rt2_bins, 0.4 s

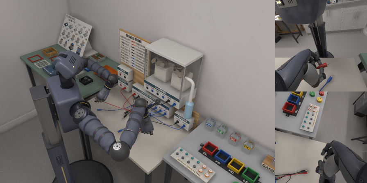R 411 -339 1059, 17 49 -85, 0 -87 -50, 9, tips 18 30 106, 18 64 108, 7 43 74, -10 40 66, -22 39 60. L 285 201 937, -21 39 -90, 78 61 8, 1, tips 18 -34 106, 19 -56 107, 7 -45 62, -10 -44 55, -22 -42 50. Base. Camera -142 -1209 2133, 39 69 -61, 88 -48 1

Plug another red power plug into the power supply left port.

0 128 128 128 128 128 128 230 128 128 128 128 128 128 128 128 128 128 128 128 128 128 128 157 177 124 126 125 41 255 128 126 126 129 129 126 128 128 128 128 128 128 128 128 128 128 128 128
